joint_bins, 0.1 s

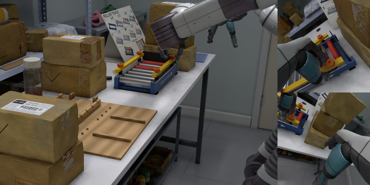R joints -19 22 52 138 44 -81 5, 305 -560 168, 0 0 -100, 94 -34 0, 119, tips 21 -14 152, 30 130 154, 6 130 155. L joints 79 -10 -92 89 24 -95 93, 528 -377 115, 0 -1 -100, -100 6 0, 34, tips 22 -30 153, 34 -85 155, 9 -85 154. Torso joints 514. Base. Camera 146 1512 617, 26 -90 -34, -96 -29 3

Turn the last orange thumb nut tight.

128 128 128 129 128 128 129 255 128 128 128 128 128 128 128 128 128 128 121 128 118 128 131 127 70 128 128 129 128 128 128 128 128 128 128 128 128 128
